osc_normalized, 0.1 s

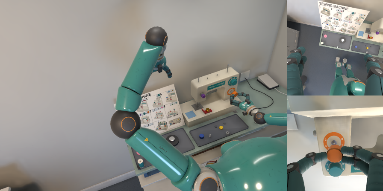R 594 -346 137, 100 0 0, 0 100 -1, 27, tips 0 -25 130, 12 19 130, -12 21 131. L 423 230 601, 27 6 -96, 14 -99 -2, 126, tips 0 75 145, 12 -74 147, -12 -74 147. Base. Camera -249 399 1136, 75 -12 -65, -30 -94 -17

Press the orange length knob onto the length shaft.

[0.011, 0.002, -0.006, 0.000, 0.000, 0.000, 0.80, 0.000, 0.000, 0.000, 0.000, 0.000, 0.000, 0.000, 0.000, 0.000, 0.000, 0.000, 0.000, 0.000, 0.000, 0.000, -1.00, 0.000, 0.000, 0.000, 0.000, 0.000, 0.000, 0.000, 0.000, 0.000, 0.000, 0.000, 0.000]
